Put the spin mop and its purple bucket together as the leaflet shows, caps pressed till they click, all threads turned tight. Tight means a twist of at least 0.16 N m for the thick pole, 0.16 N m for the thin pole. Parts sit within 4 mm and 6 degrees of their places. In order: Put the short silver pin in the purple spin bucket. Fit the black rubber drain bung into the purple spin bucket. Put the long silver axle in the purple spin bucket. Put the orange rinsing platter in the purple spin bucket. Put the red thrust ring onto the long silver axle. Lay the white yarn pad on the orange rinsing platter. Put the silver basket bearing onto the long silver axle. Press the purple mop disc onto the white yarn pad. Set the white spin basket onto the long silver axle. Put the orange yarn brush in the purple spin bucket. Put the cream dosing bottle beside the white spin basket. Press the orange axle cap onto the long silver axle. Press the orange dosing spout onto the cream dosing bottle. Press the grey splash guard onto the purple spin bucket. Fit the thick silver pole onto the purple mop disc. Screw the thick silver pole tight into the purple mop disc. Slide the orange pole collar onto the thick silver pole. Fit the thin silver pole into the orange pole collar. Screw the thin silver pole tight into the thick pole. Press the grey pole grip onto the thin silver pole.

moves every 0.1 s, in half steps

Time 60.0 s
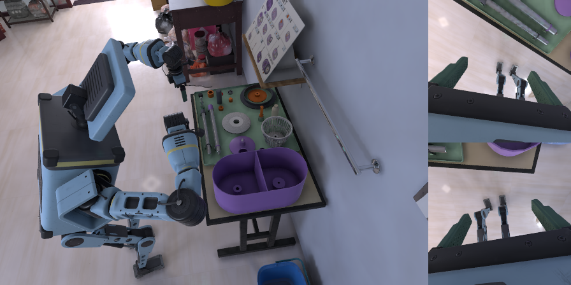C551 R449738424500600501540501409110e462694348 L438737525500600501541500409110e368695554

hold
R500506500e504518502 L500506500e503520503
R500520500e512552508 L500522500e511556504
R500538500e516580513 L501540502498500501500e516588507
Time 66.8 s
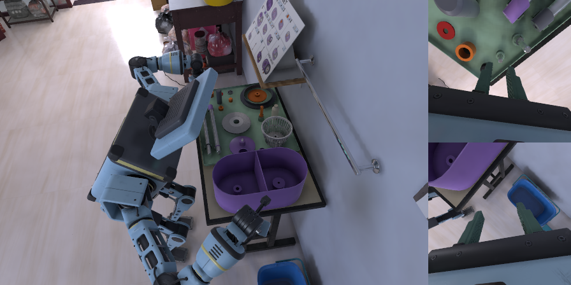C551 R515753357518593533589500454060e448736302 L455790585500600500424500435026e380728570

L499532498
L497562500
L497560500e505514503
L499540498e501514502
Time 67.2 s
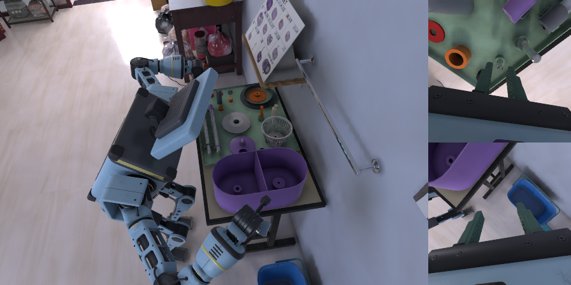C551 R515753357517593533589500454060e448737302 L455801585500600500424499435026e381730570

L500520500
L500506500
hold
L500500500500500500474
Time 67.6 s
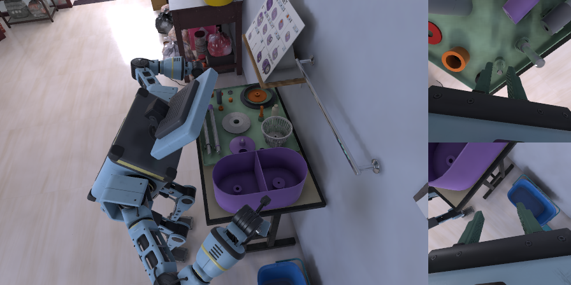C551 R515753357518593533589500454060e448737302 L455803585500600500424500435026e381731570

hold
hold
hold
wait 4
L497500500
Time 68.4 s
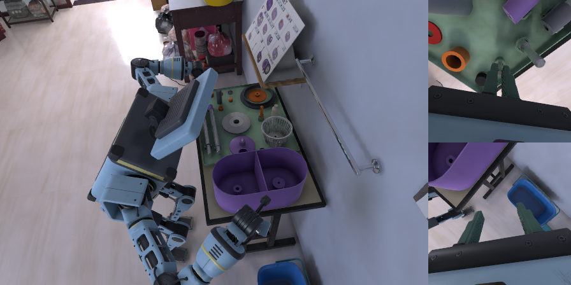C551 R515753357517593533589500454060e448737302 L455803585500600500424500435009e381731570

hold
hold
hold
L502466499
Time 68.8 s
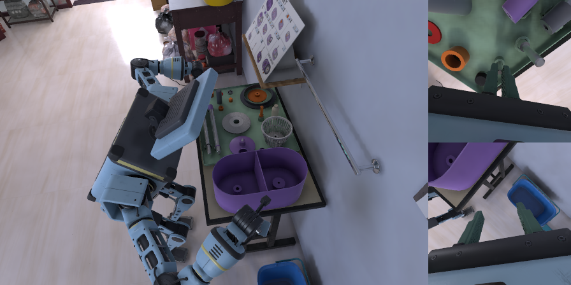C551 R515753357517593533589500454060e448737302 L454803585500600500424500435009e381731570

L505430496e490486495
L513412484497500497500e497488497
L526408472495502494500e508490504
L540416458493502495500e522494513
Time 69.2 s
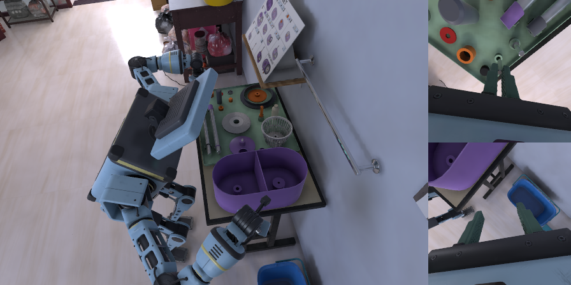C551 R515753357518593533589500454060e448737302 L457785582502600498423501436009e380728570

L552428443492502494500
L560440434491504492500
L563450429491504492500
L566460423492502494500e563502528
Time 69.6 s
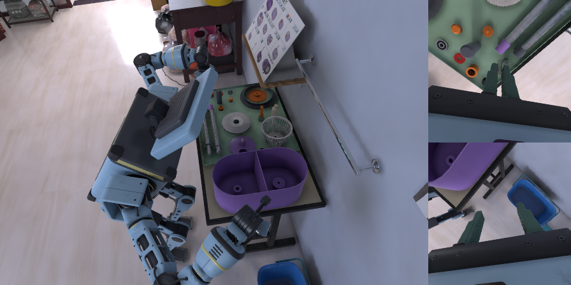C551 R515753357517593533589500454060e448737302 L470771568507599493422501438009e389727575

L566468421493502495500e571506529
L565474419493502495500e577506526
L565476416495502494500
L563478413495502494500
